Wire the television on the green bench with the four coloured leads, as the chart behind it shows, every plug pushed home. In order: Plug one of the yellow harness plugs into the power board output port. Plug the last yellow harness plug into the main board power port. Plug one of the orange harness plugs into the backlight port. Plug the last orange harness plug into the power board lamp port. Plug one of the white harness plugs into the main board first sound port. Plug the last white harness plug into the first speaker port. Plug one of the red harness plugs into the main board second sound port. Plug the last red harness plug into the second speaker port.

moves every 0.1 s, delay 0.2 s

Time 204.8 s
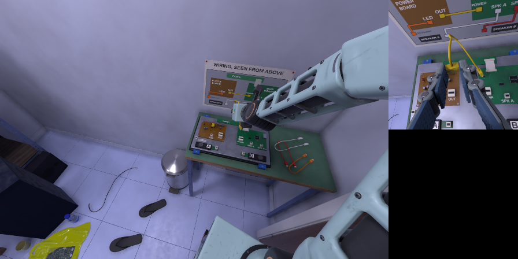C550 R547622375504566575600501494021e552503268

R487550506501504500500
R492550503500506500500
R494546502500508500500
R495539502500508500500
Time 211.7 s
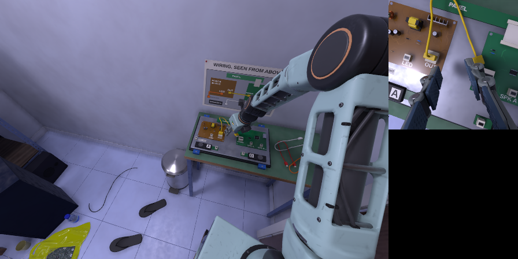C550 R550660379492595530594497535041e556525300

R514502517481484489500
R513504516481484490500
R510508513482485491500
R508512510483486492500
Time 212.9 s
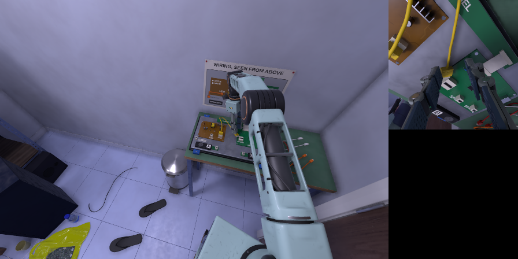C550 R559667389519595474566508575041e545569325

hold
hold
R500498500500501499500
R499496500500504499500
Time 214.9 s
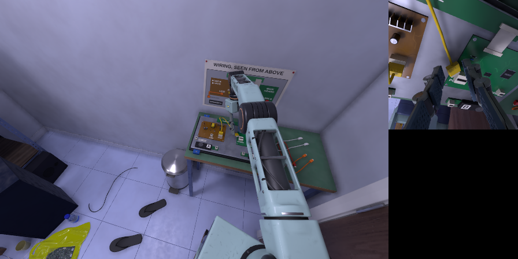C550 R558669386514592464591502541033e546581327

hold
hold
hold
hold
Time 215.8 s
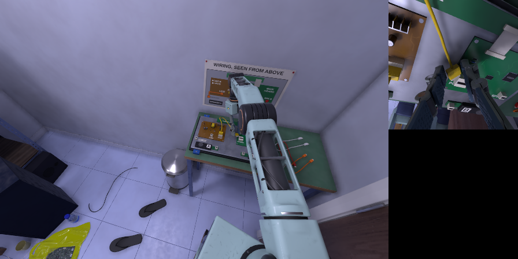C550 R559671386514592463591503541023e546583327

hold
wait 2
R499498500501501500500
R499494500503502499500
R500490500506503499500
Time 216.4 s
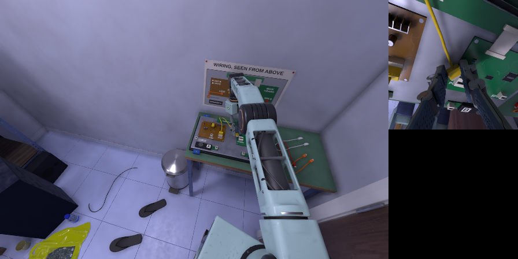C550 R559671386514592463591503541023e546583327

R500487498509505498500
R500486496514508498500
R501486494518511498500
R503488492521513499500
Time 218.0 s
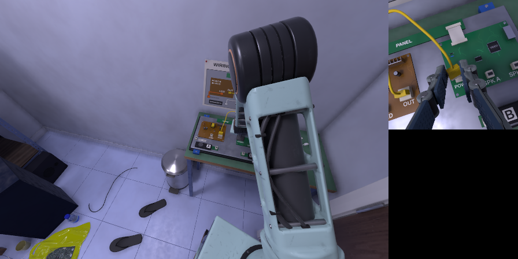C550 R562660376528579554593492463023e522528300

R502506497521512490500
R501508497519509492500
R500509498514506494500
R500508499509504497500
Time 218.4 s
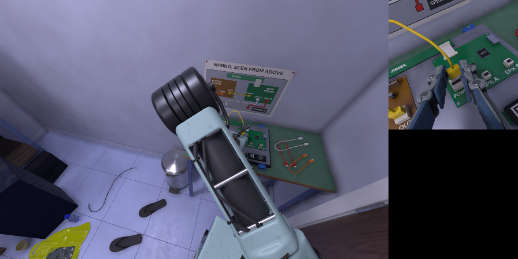C550 R563662374551552568582495443023e495547301

R499507500505502499500
hold
hold
hold
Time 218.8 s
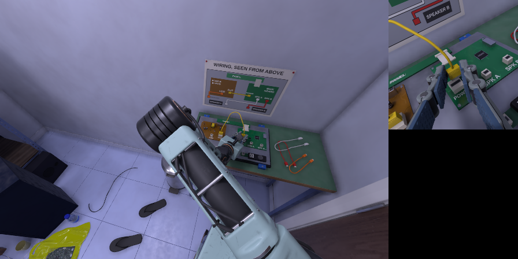C550 R563665374558538572578500437023e487560301

hold
R500501500
R500502500
R499503501500499499500
R499503501
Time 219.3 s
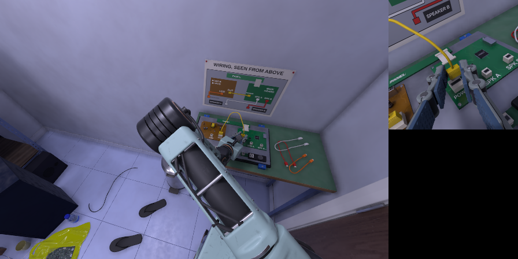C550 R562665374558538572578500437023e487561301

R499504501
R499505500501500500500
R500505500
R500506500
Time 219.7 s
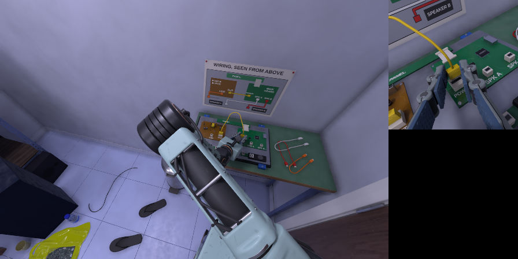C550 R562667374558538572578499438023e487562302

R499506499
R499507499
R499509499
R500511498
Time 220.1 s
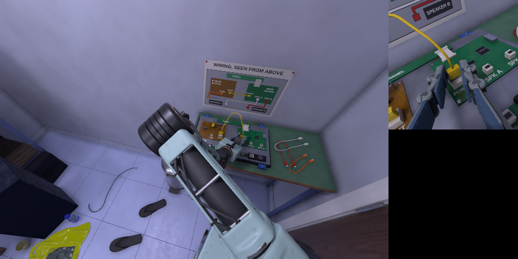C550 R562669374558536573578500438023e486565302

R500501501499500500500
R500501501498500501500
hold
R500501500
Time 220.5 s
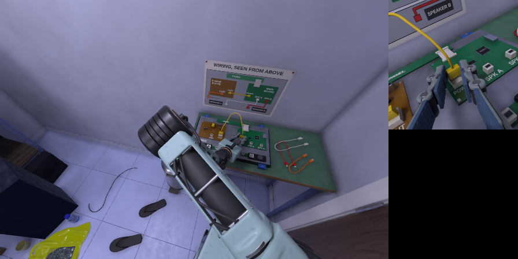C550 R562669374558535574579500438023e486567302

hold
hold
R500505499498500501500
R500509499
R500510498
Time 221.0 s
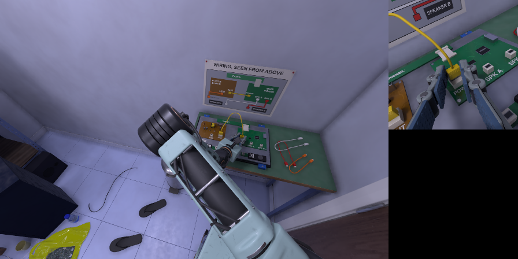C550 R562669374558536573578500438023e486565302

hold
hold
R500511499
R500513498
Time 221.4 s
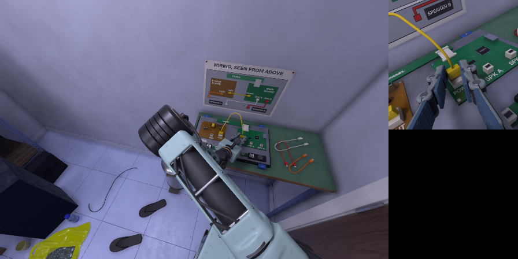C550 R562669375558535574579500438023e486566303

R500514498
R500515498
hold
R500510498
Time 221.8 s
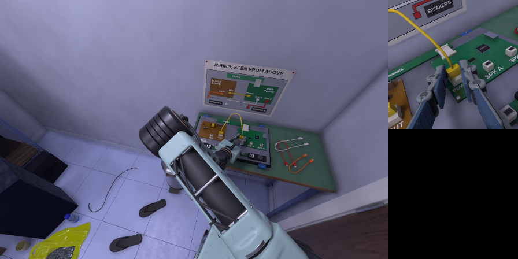C550 R562670374558535574579500439023e486568303

hold
hold
R500501501500500500500
hold
hold
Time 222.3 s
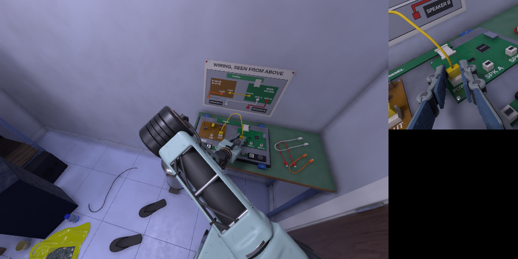C550 R562670375558535574579500438023e486568303

hold
R500500500
hold
hold
hold
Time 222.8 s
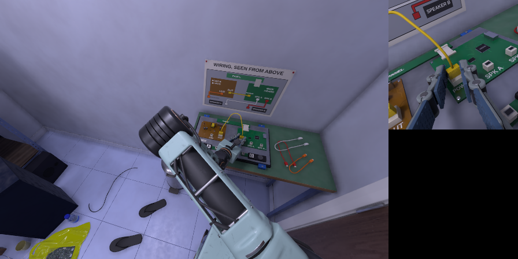C550 R562670374558535574579501438023e486567303

R500500500500500500517
hold
hold
hold
hold
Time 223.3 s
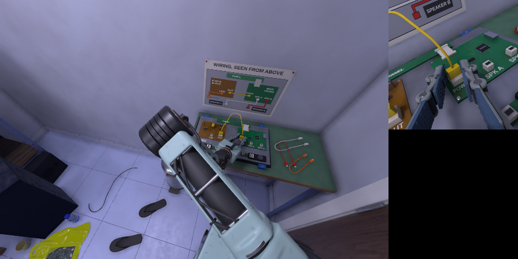C550 R562670374558535574579500438030e486567303

hold
R500501499
R498503497498500500500
R495504493497500501500
R492496489
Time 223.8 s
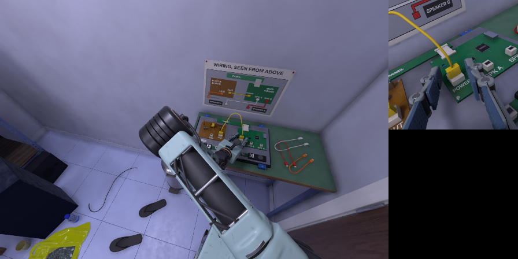C550 R562671374558535574579500438040e486567303

R489487486500501502500
R487481483501503504500
R489478481502504506500
R496479482504507510500
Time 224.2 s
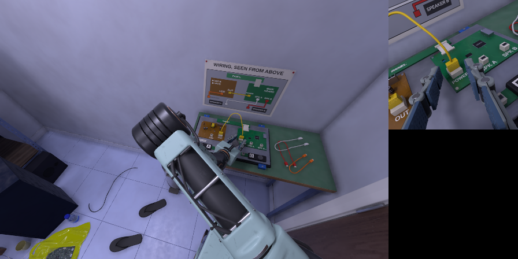C550 R558667368558538572578501437040e485562300

R506482484505510515500
R518487486506513518500
R525491486507516519500
R528494487507517519500
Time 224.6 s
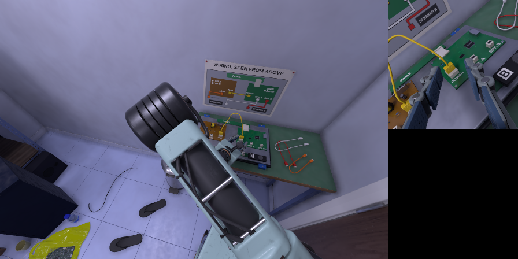C550 R558658361558545568568519429040e488547295

R529495488508518519500
R531495488508519519500
R530495488508520518500
R529496489509520516500
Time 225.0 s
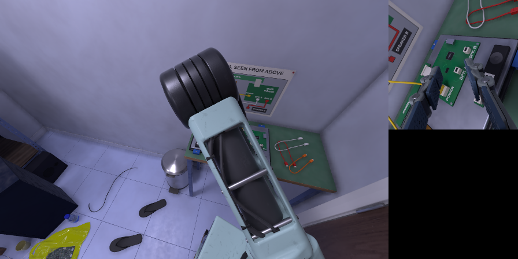C550 R570656355560555557538544418040e503535297

R527498491510520514500
R526499494512520513500
R525500496514519512500
R525501497515519511500
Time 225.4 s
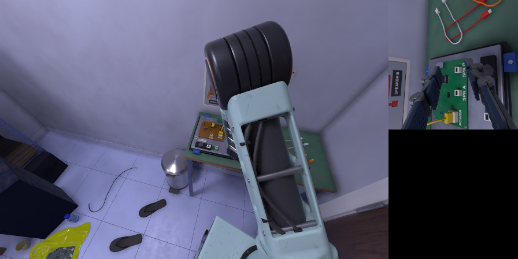C550 R583654351562563547500560420040e518527298

R524501498515519511500
R523502498515519511500
R524502497516519511500
R524501497516519510500
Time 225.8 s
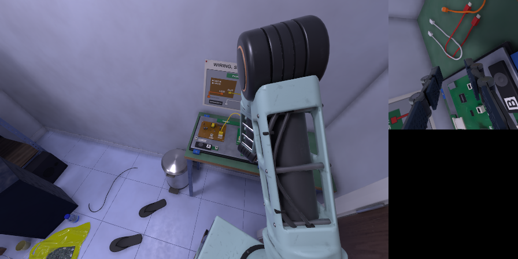C550 R594655350564564543467573441040e528526300

R524501497517520509500
R524501498517519509500
R524502498517519509500e519503504
R526503497518519508500e520505504
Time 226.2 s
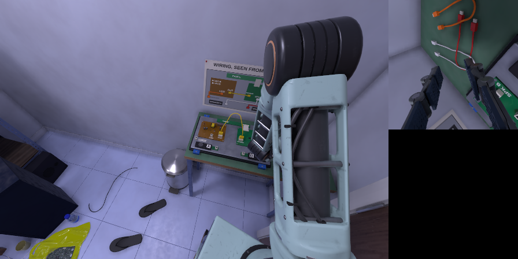C550 R605655349567563539442577474040e539526303

R526505497518517507500
R527506496520516507500
R529507496522516507500
R530508495522515506500
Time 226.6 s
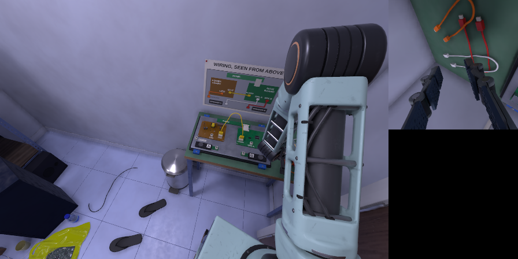C550 R616657347570561537431571513040e549528304

R530508496523513506500
R530509496523513506500
R530509495523513507500
R528509496523512507500e546517493
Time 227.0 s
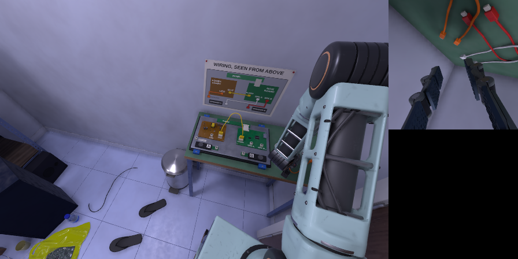C550 R630660345573555541432553550040e564534306

R527510496523512507500e555520486
R523514496521511507500e555524482
R517517497519509506500e550527482
R510518499515507505500e541528484
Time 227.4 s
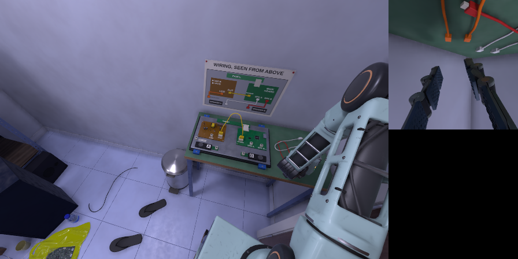C550 R642665343576548544440524576040e584542304

R506516500511506504500e531524487
R502512500507504503500e521518490
R500507500505502502500e514512493
R499504500e507506496
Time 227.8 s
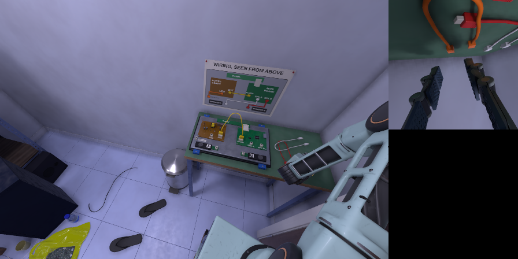C550 R646673343577545545448503586040e602553297

hold
R500500500
hold
R501500500500499500481
R502502500499499500500e504501497
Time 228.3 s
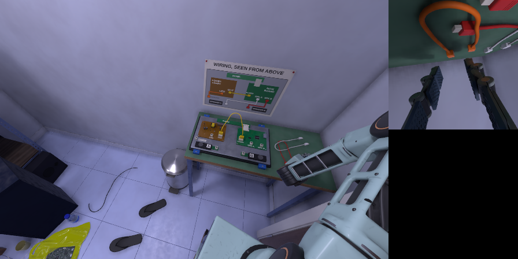C550 R646674343577544546449500586040e606557295

R503503501499499501500e508503493
R503503502e509503492
R503503501499499501500e509503491
R502504501e509503491
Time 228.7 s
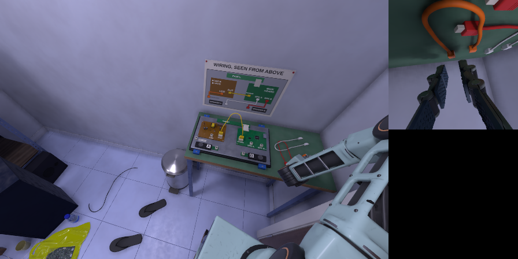C550 R647675343576545546448500586021e608557294

R503504500500499501500e508503492
R503503501500499501500e508504492
R503503502e508505492
R502503502e507505493
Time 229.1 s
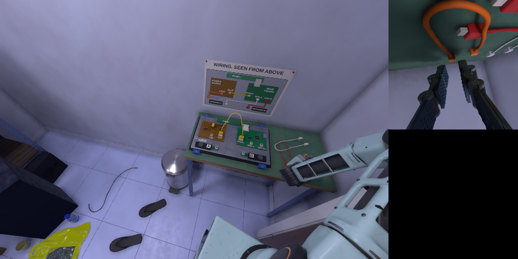C550 R648677343575547547447500585021e611559290

R502503502e507507494
R502503502e508507493
R502503501e508506492
R502503502e507507493
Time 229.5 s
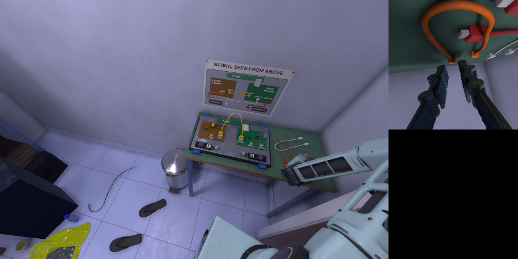C550 R649678344575547547447500585021e615561287

R504504500e507508493
R505506499e507509493
R507507498e507508492
R508509496
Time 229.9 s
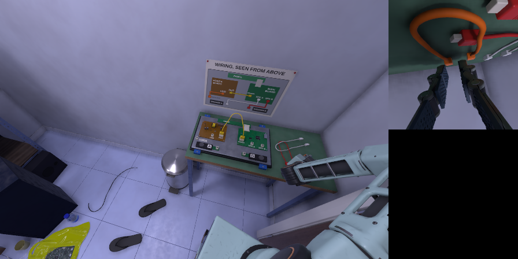C551 R651678345575546547447501585021e620564284

R506503497500500501500e499499501 B500500500
B500500500
R506503496
hold
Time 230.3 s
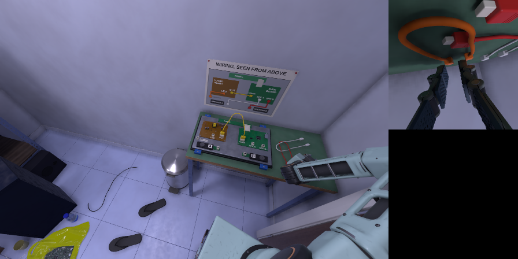C551 R652678346575546547446501584021e622565282

hold
R506504499500500501500
hold
hold
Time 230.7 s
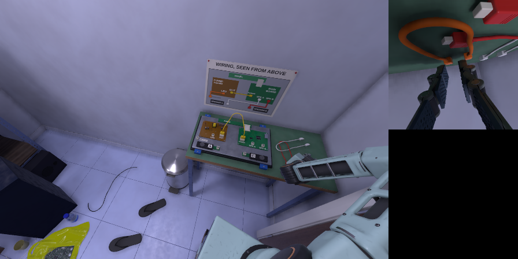C550 R651677347575546548446501584021e621565283

R505504500500500501500e497499504
Re495497506
hold
R505504501e491492510
